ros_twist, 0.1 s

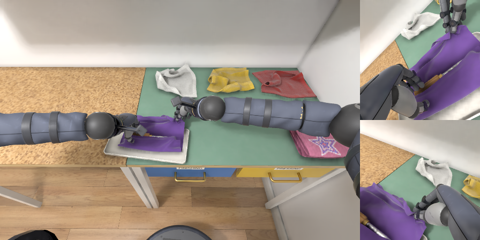R 555 52 864, -3 41 -91, 99 16 3, 0, tips 14 44 125, 22 54 127, 4 53 127, -13 47 122, -27 49 109. L 471 214 842, -1 0 -100, -100 6 1, 29, tips 15 -25 124, 21 -68 126, 4 -69 125, -12 -69 122, -28 -71 109. Base. Head 5 52. Camera 125 7 1400, 61 5 -79, 9 -100 0

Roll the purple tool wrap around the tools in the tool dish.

right_twist: {linear: {x: 0.000, y: 0.000, z: 0.000}, angular: {x: 0.00, y: 0.00, z: 0.00}}
right_gripper: {position: 0.000}
right_thumb: {thumb_x: 0.000, thumb_y: 0.000, thumb_z: 0.000}
right_index: {index_x: 0.000, index_y: 0.000, index_z: 0.000}
right_middle: {middle_x: 0.000, middle_y: 0.000, middle_z: 0.000}
right_ring: {ring_x: 0.000, ring_y: 0.000, ring_z: 0.000}
right_little: {little_x: 0.000, little_y: 0.000, little_z: 0.000}
left_twist: {linear: {x: 0.006, y: 0.000, z: -0.014}, angular: {x: 0.00, y: 0.00, z: 0.00}}
left_gripper: {position: 0.028}
left_thumb: {thumb_x: 0.000, thumb_y: 0.000, thumb_z: 0.000}
left_index: {index_x: 0.000, index_y: 0.000, index_z: 0.000}
left_middle: {middle_x: 0.000, middle_y: 0.000, middle_z: 0.000}
left_ring: {ring_x: 0.000, ring_y: 0.000, ring_z: 0.000}
left_little: {little_x: 0.000, little_y: 0.000, little_z: 0.000}
cmd_vel: {linear: {x: 0.000, y: 0.000}, angular: {z: 0.00}}
head: {pan: 0.00, tilt: 0.00}
